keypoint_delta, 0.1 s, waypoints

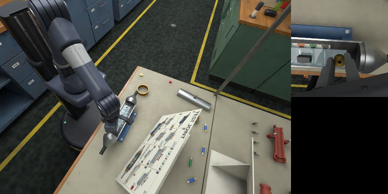R -100 681 271, 0 100 0, -4 0 -100, 21. Base. Camera 785, 7 83 56, 100 -8 0

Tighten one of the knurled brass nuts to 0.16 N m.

R499498500500500490501500509 B500499500
